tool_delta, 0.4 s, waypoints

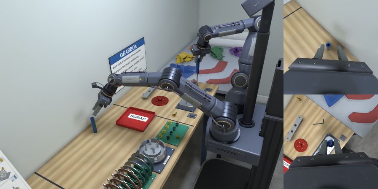R 318 609 1390, -7 91 40, 98 0 18, 21. L -327 716 1046, -64 76 -12, -18 0 98, 43. Base. Camera 860, -4 52 86, 100 9 0

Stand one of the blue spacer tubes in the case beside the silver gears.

R500500500500500500479 L507489527499501500500
